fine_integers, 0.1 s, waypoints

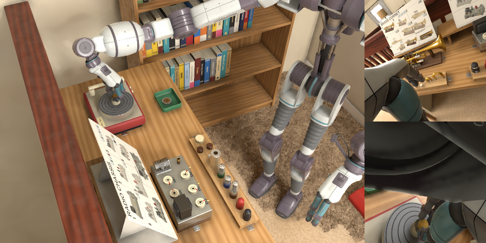R 645 -608 143, -1 -1 -100, -9 100 -1, 15, tips 21 38 153, 34 74 154, 9 72 154. L 556 356 212, 0 0 -100, -100 0 0, 119, tips 21 14 152, 30 -130 154, 6 -130 154. Base. Camera 1369 478 1404, -48 -45 -75, -68 73 0
64479,-60797,14272,1383,-31324,144,1459,2150,3825,15296,3415,7420,15426,882,7228,15372,55645,35636,21172,-22202,22195,11,11900,2137,1351,15194,2993,-12959,15360,580,-13010,15449,0,0,0

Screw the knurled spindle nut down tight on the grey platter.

64388,-60837,14157,-7403,-30546,177,0,2241,5039,14911,3218,6714,15228,855,6808,15198,55639,35564,21186,-22218,22213,7,11900,2134,1347,15195,2996,-12954,15362,580,-13005,15450,-26,1,4
